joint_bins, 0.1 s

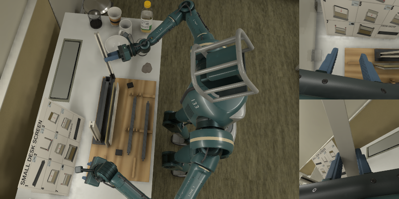R joints 64 73 -83 120 -23 -26 -45, 549 -237 268, 92 37 -12, 25 -80 -54, 29. L joints 71 66 -62 102 73 -73 -157, 549 339 253, 52 -10 -85, -19 -98 0, 50. Torso joints 379. Base. Camera 317 510 1443, -1 -41 -91, -100 -8 4

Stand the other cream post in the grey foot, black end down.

129 116 121 125 131 100 106 1 128 128 128 128 128 128 128 115 128 128 128 128
